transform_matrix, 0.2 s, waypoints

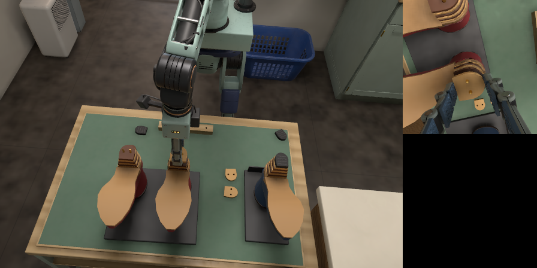R 618 -52 241, 0 0 -100, -100 -2 0, 46. Base. Camera 1050 5 932, -58 0 -82, -7 100 5
matrix: 0.022 -1.000 -0.005 0.618 -1.000 -0.022 -0.002 -0.052 0.002 0.005 -1.000 0.241; gripper: 0.046
base: 0.000 0.000 0.000

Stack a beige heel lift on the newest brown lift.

matrix: 0.030 -1.000 -0.005 0.618 -1.000 -0.030 -0.002 -0.052 0.002 0.005 -1.000 0.228; gripper: 0.035
